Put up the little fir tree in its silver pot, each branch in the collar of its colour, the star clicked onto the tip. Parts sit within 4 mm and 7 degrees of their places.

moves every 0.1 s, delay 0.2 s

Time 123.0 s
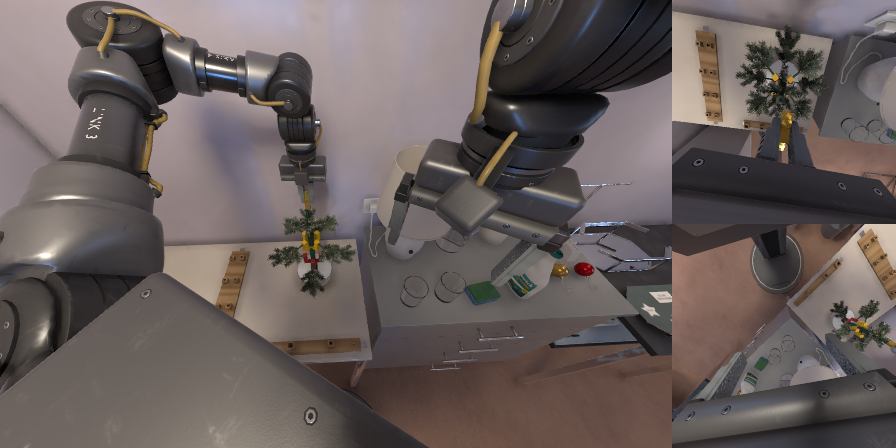C547 R531559289500600500413500549110e587481257 L480607371500600499600500498012e424521354

hold
hold
hold
hold
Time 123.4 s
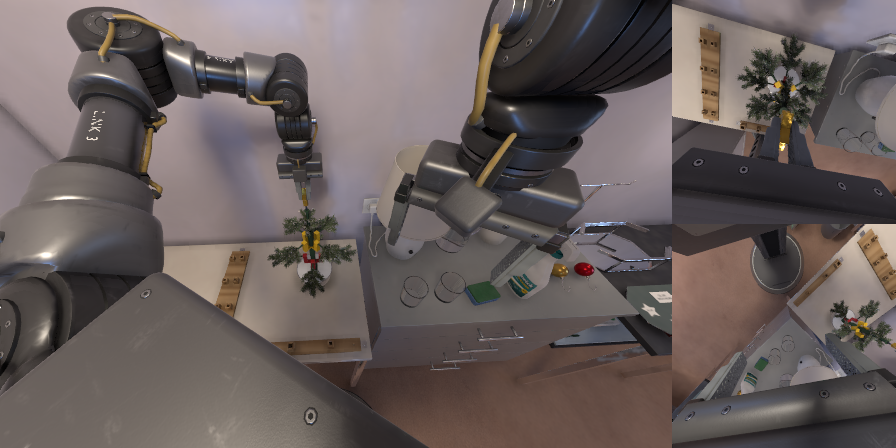C547 R531559289500600500413500549110e587481257 L478608375500600500600500504012e423522354

hold
L500504500
L500507501
L499509501
L500508500
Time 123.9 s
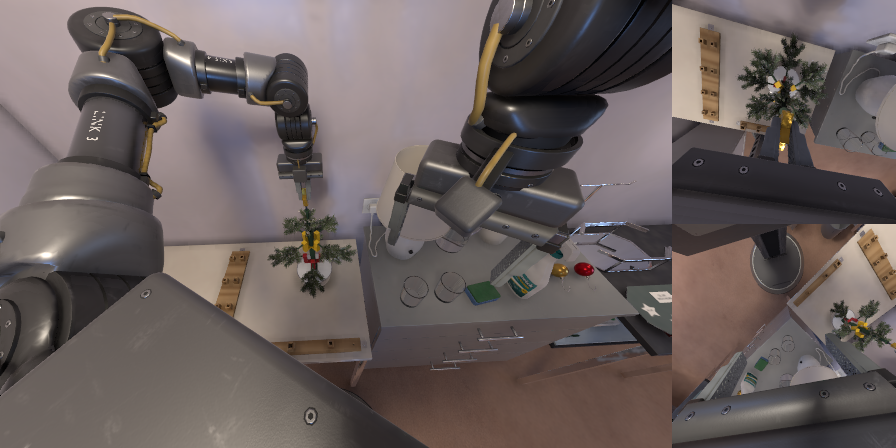C547 R531559289500600500413500549110e587481257 L478609375500600500600500504012e423522354

L500506500
hold
hold
L500499499
